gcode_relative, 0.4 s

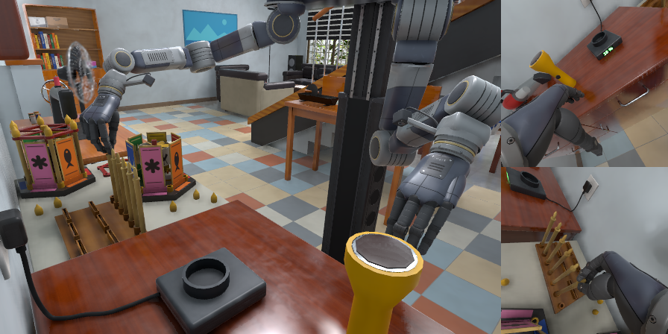R 638 -278 929, 2 2 -100, 76 64 3, 0, tips 15 41 124, 24 55 126, 6 53 125, -10 40 65, -21 40 58. L 351 379 894, 0 0 -100, -100 0 0, 96, tips 15 12 123, 21 -106 124, 4 -106 125, -13 -107 122, -28 -104 102. Base. Camera 829 547 1181, -59 -72 -37, -78 63 1

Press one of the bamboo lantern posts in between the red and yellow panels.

T1 G91 G1 X0.2 Y-0.4 Z14.5 A0.0 B0.0 C0.0 S0.6
T1 M100 (index) 0.0 -1.6 -0.5
T1 M100 (middle) 0.0 -1.5 0.0
T1 M100 (ring) 0.0 0.9 -1.9
T1 M100 (little) -0.3 1.0 -2.1
